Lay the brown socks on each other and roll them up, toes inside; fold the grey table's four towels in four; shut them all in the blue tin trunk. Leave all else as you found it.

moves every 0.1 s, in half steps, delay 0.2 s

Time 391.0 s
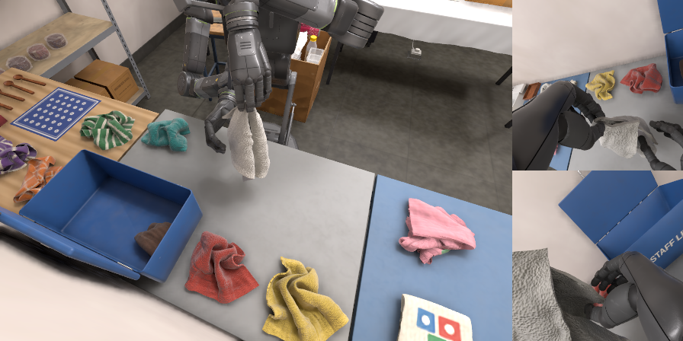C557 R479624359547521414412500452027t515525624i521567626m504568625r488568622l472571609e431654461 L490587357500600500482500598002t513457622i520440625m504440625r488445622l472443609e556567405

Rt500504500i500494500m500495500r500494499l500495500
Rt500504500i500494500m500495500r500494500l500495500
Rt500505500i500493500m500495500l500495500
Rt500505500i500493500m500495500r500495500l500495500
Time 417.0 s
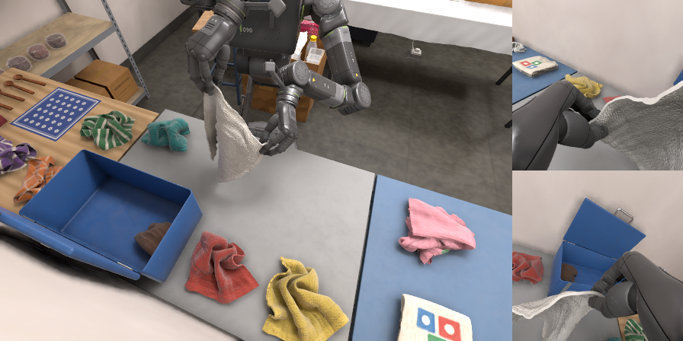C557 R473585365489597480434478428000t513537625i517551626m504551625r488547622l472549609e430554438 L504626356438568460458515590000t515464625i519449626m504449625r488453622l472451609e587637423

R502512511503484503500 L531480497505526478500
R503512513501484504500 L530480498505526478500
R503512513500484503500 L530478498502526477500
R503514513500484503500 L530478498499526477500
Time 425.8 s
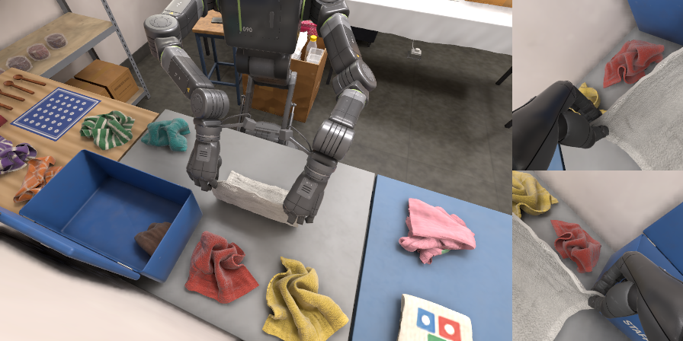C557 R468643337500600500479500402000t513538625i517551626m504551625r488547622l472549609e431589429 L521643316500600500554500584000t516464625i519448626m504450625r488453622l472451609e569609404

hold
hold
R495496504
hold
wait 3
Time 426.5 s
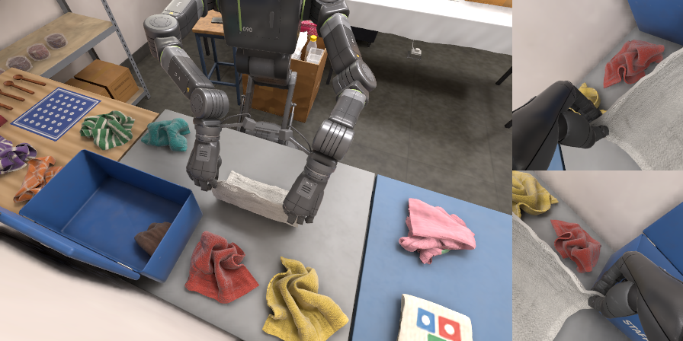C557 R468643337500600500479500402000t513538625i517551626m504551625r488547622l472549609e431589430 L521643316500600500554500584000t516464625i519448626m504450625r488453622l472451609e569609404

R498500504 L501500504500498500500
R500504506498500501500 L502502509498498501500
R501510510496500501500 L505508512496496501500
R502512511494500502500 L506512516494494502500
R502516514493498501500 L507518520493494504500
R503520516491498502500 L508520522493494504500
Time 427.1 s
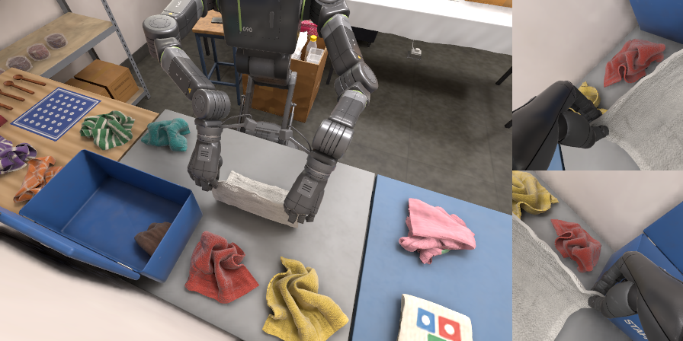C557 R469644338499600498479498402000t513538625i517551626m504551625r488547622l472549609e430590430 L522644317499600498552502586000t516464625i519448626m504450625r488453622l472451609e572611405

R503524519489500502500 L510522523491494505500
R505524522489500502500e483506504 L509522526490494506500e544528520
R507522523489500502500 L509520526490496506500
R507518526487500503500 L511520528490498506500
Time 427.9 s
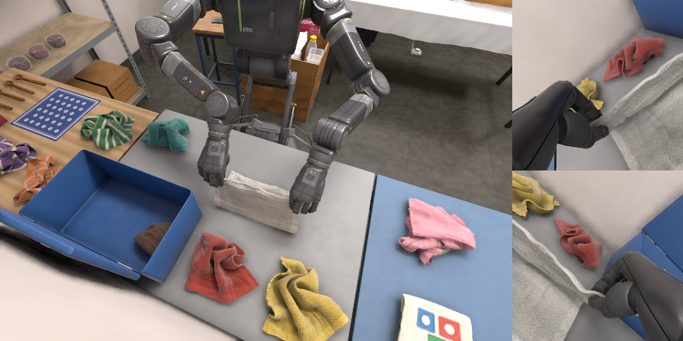C557 R471654346496598481479481404000t513538625i517551626m504551625r488547622l472549609e421593432 L525654326491598483546520587000t516464625i519448626m504449625r488453622l472451609e590624416

R507518526489500502500 L508520525488500505500
R505520525489500502500 L508518525490500506500
R505520525489500502500 L507518523491500505500t502474490
R507518523491500502500e498510501 L508518522491500505500
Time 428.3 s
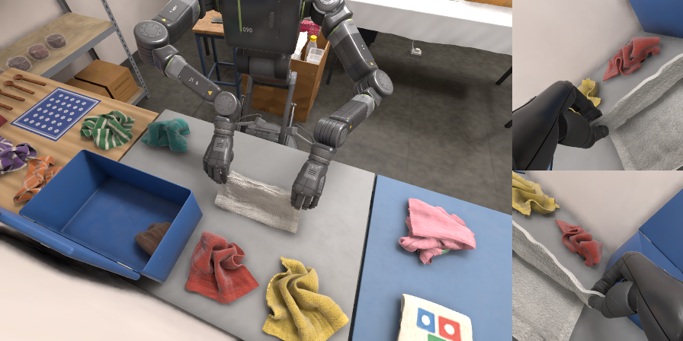C557 R473657350494596474480473406000t513538625i517551626m504551625r488547622l472549609e420596433 L527658330488596476545527585000t516463625i519448626m504449625r488453622l472451609e595627420

R507520523491500502500 L507518523491500505500
R507518523491500502500 L507518523491500505500
R507518523491500502500 L508516522491500505500
R505518522489500502500 L505518522491500505500
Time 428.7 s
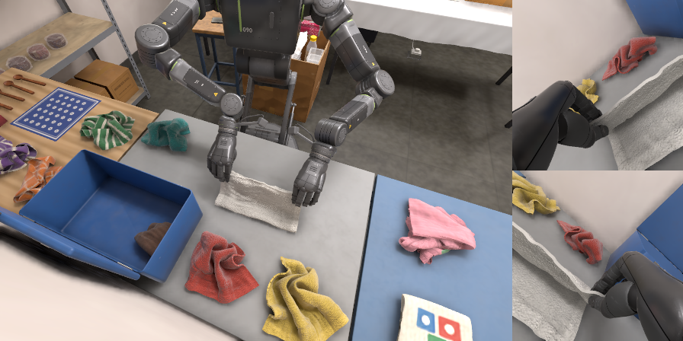C557 R475662355493594466480465408000t513538625i517552626m504551625r488547622l472549609e419600434 L528662335484594469544535583000t516463625i519448626m504449625r488453622l472451609e601632427

R504518520490500501500 L507518520493500504500
R504516520491500502500 L506516519493500504500
R503516519493500501500 L506514519493500504500
R504516517493498501500 L503516519493500504500
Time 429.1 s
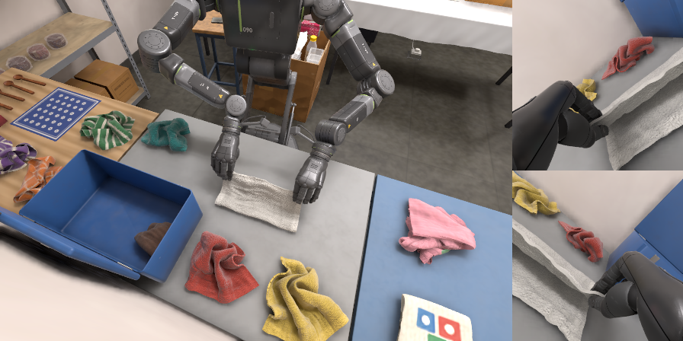C557 R476666358491591460481459411000t513538625i517552626m504551625r488547622l472549609e419604434 L530666339481591464543541581000t516463625i519448626m504449625r488453622l472451609e604635433

R503514516493500501500e506510500 L503514516494500502500
R503516516494500502500 L505516515494500502500
R506516516494500502500 L505514515493500504500
R503516516493500501500 L503516516494500502500
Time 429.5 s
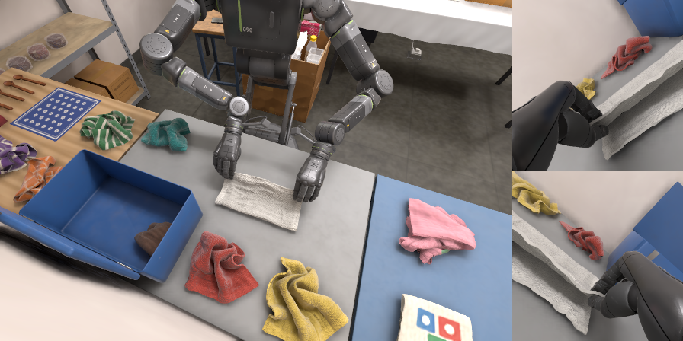C557 R477669361491589456481455413000t513538625i517552626m504551625r488547622l472549609e419606435 L531669341479589460542545579000t516463625i519448626m504449625r488453622l472451609e605638436

R503512513493500501500 L502512514494500502500
R500510513496500501500 L502510511
R501506510496500501500 L502506509497500503500
R500504506 L502504506
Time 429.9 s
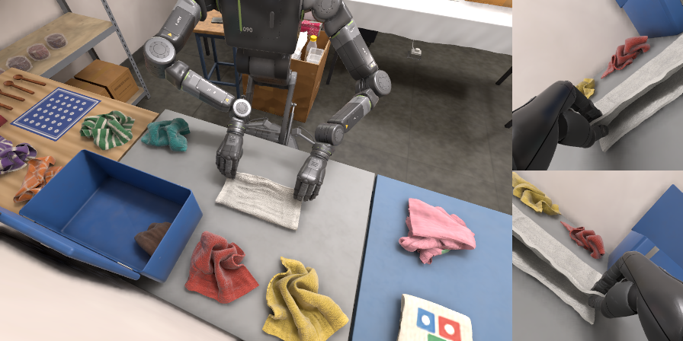C557 R478672363490587452482451415000t513538625i517552626m504551625r488547622l472549609e420609435 L531672343477587457541549577000t516463625i519447626m504449625r488453622l472451609e606641440

hold
hold
hold
hold
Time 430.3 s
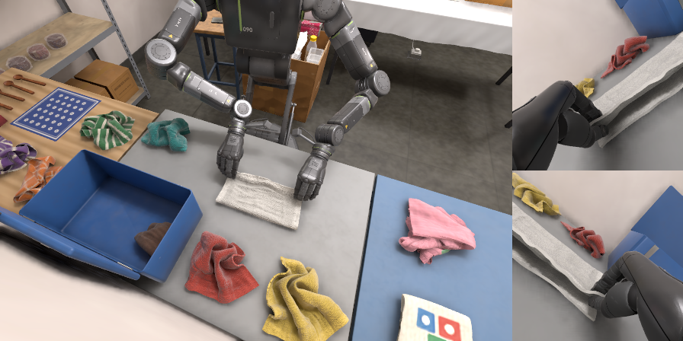C557 R478673364490587451482450415000t513538625i517552626m504551625r488547622l472549609e420610435 L532673344477587456540550577000t516463625i519447626m504449625r488453622l472451609e606642442

hold
Rt504523491i503487495m500496498r500501500l500502500 Lt502477491i501513495m500505497r500498500l500499500
Rt503510496i503496498m500503499r499508500l498508501 L498496501t500490496i502503498m500497499r500492500l499494500
Rt501496499i502510501m500511500r500515500l499515501 Lt499504499i502492500m500489500r499484500l499486501
Rt500491499i501513500m500513500r500516500l500516500 Lt499509499i500491499m500487500r500487500l500487500
Rt500488500i501516500m500511501l501510499 Lt498511500i500487499m500490500r500492499l501491500
Rt500493500i501507499l501505499 Lt499507500i500493499r500494500l501493499
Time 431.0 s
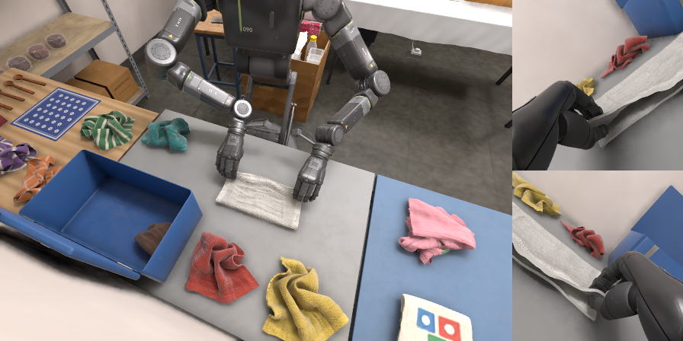C557 R478673364490587451482450415005t515537624i520556626m504558625r487558622l471560610e420610435 L532673344477587456540550577006t516463624i521443626m504441625r487442622l471441610e606642442

Ri500501499m500502500 Lt500502500i500497500m500499500r500496500
hold
R498496501 L498496501
R499496498 L497496500
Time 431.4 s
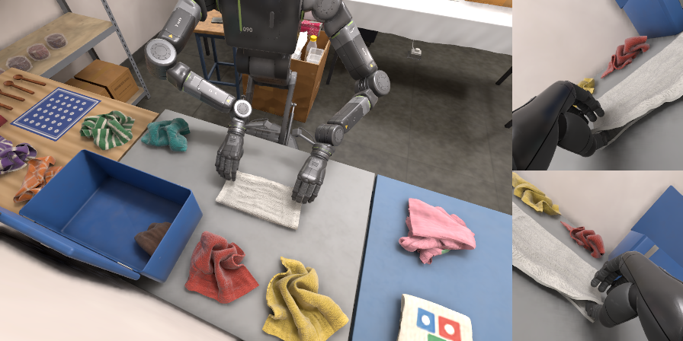C557 R478673364490587451482450415023t515528624i521566625m504566625r487566622l472568609e420610435 L532673344477587456540550577022t515472624i521434625m504434625r487434622l472432609e606642442

R497496497 L496494498
R497496497 L496494498
R497494497 L497494497
R497494497 L497494497
R499494498 L496494498
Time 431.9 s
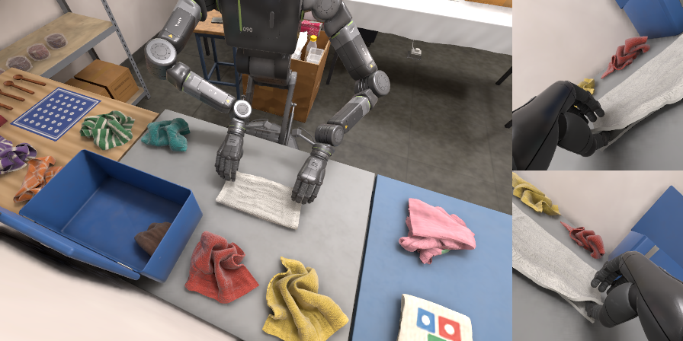C557 R478673363490587451482450415023t515528624i521566625m504566625r487566622l472568609e420610435 L531673344477587456540550577022t515472624i521434625m504435625r487434622l472432609e605642441

R499494498 L496494498
R498494501 L498494501
R500496506 L501494504
R500496513 L505496512
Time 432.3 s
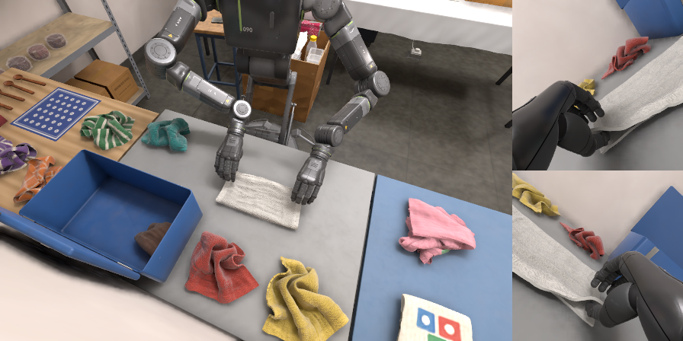C557 R477672362490587451482450415023t515528624i521566625m504566625r487566622l472568609e420610435 L531672343477587456540550577022t515472624i521434625m504435625r487434622l472432609e605642441

R503496519 L507496518
R503496521e499496498 L509496519
R501498523e499496498 L510496521
R501498523 L510496521
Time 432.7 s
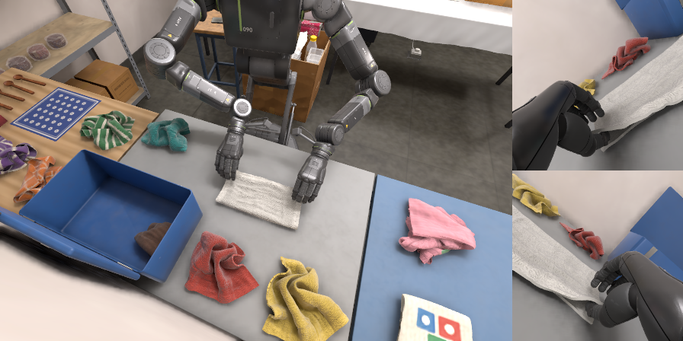C557 R478672364490587451482450415023t515528624i521566625m504566625r487566622l472568609e420610435 L532672345477587456540550577022t515472624i521434625m504435625r487434622l472432609e607641443

R503494521 L510494518
R503490521 L507490518
R501484520 L509484516
R499476517 L509478516
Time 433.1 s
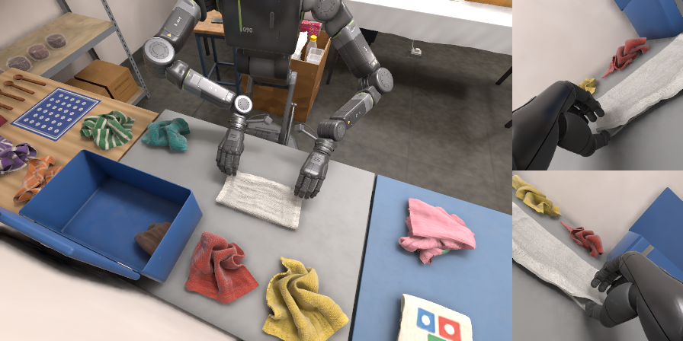C557 R479671368490587451482450415023t515528624i521566625m504566625r487566622l472568609e419609435 L534671348477587456540550577022t515472624i521434625m504435625r487434622l472432609e610641445

R499470514 L509472513
R499470511503496500500t500494500i500506500m500506500r500507500l500507500 L508466509502504499500t500506500i500494500m500494500r500494500l500494500
R501470504506490500500t500488500i500512500m500512500r500511500l500511500e487468500 L510464505502508496500t500509500i500491500m500491500r500491500l500491500
R502468496510484502500t500484500i500516500m500516500r500515500l501513500 L513464502505514493500
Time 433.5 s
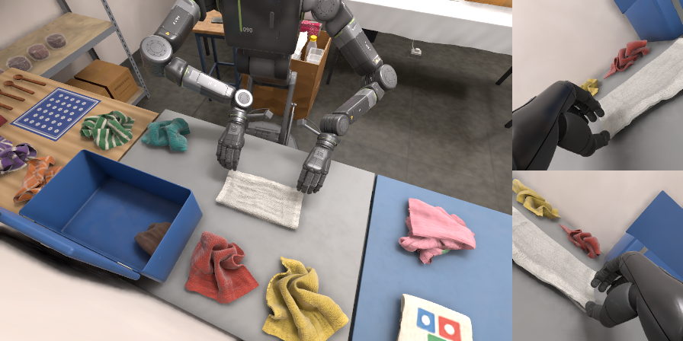C557 R479667371490587451482450415023t515528624i521566625m504566625r487566622l472568609e417608436 L536668351477587456540550577022t515472624i521434625m504435625r487434622l472432609e612639446

R504470489515476503500t500483500i500517500m500517500r500517500l501514500 L516464500511520491500
R503472485517470501500t500486500i500513500m500513500r500514500l501511500 L520462496514526488500
R503470482518468500500 L522460495514526488500
R503470482520468501500l500503499 L523460496512526490500
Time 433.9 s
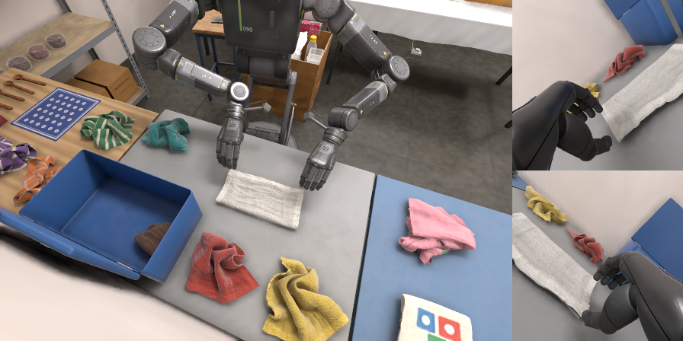C557 R480661370495590457495457410062t515509624i521585625m504586625r487585622l473587609e412599436 L539660351477590463551544574040t515480624i521426625m504426625r487425622l472423609e619623441

R506468482520468501500l499503499e490444503 L521462497512526490500
R506470482518468503500e494442502 L520462496514528488500
R506470482518468503500e503442500 L519460494514528488500e489476475
R506472482520468501500e508444501 L517460496511528488500
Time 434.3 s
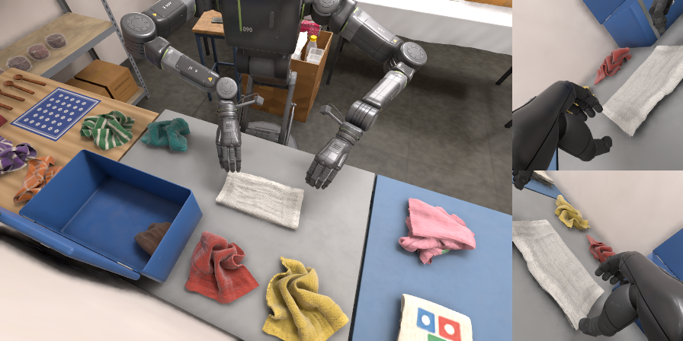C557 R481656367501595470516470406072t515503624i521590625m504590625r487590622l473591609e409588437 L544654350479595475567532566040t515480624i521426625m504426625r487425622l472423609e621613437

R506470482518470500500e517442498 L516462497511526488500
R504476486516474500500e523450496 L513470500511522491500
R502480490511482501500e523460496 L510476499508516493500
R502486496506488500500 L506484500505510496500
